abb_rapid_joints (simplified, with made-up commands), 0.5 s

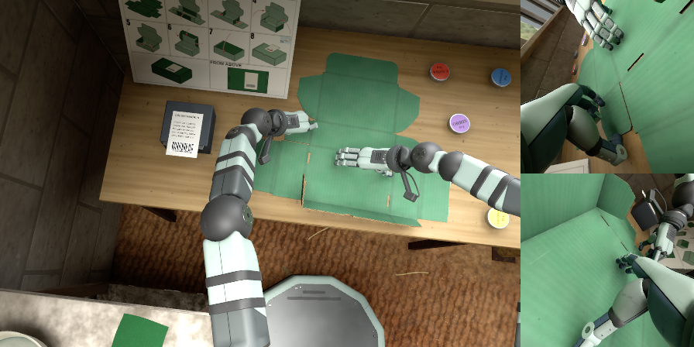R joints 102 14 28 79 -8 -20 -83, 540 -61 -1, 3 0 -100, 23 97 1, 81, tips 13 -31 89, 18 110 89, 6 109 91, -11 111 87. L joints 90 13 24 45 -22 -34 -85, 646 114 1, 23 -4 -97, -17 98 -8, 32, tips 11 -8 91, 13 -69 91, 5 -36 63, -8 -34 56. Torso joints 681. Base. Camera 283 216 1040, 22 -1 -97, 1 -100 1
T_ROB_R: MoveAbsJ [102.3,14.4,27.7,79.1,-7.6,-19.9,-83.4], v10, fine, tool0;
T_ROB_R: g_MoveTo 80.6;
T_ROB_R: Set_thumb [12.8,-31.4,89.1];
T_ROB_R: Set_index [18.0,109.8,89.2];
T_ROB_R: Set_middle [5.5,109.3,91.2];
T_ROB_R: Set_ring [-10.7,110.8,87.4];
T_ROB_L: MoveAbsJ [89.7,13.0,24.3,45.3,-22.4,-33.9,-84.7], v10, fine, tool0;
T_ROB_L: g_MoveTo 32.5;
T_ROB_L: Set_thumb [10.7,-7.8,91.0];
T_ROB_L: Set_index [13.2,-69.2,90.9];
T_ROB_L: Set_middle [5.2,-36.5,62.7];
T_ROB_L: Set_ring [-8.3,-34.0,55.6];
Set_torso [681.4];
Set_base [0.0,0.0,0.0];

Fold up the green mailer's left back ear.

T_ROB_R: MoveAbsJ [101.6,11.8,26.6,77.6,-4.7,-21.2,-82.6], v30, fine, tool0;
T_ROB_R: Set_thumb [12.9,-31.3,89.1];
T_ROB_R: Set_index [18.0,109.5,90.0];
T_ROB_R: Set_middle [5.7,94.4,100.4];
T_ROB_R: Set_ring [-10.6,110.3,88.1];
T_ROB_L: MoveAbsJ [80.8,17.6,35.6,36.5,-32.6,-42.4,-85.9], v100, fine, tool0;
T_ROB_L: g_MoveTo 30.9;
T_ROB_L: Set_thumb [17.1,-9.3,90.1];
T_ROB_L: Set_index [13.2,-69.4,91.0];
T_ROB_L: Set_middle [5.1,-36.4,63.2];
T_ROB_L: Set_ring [-8.3,-34.3,55.1];
Set_torso [680.3];
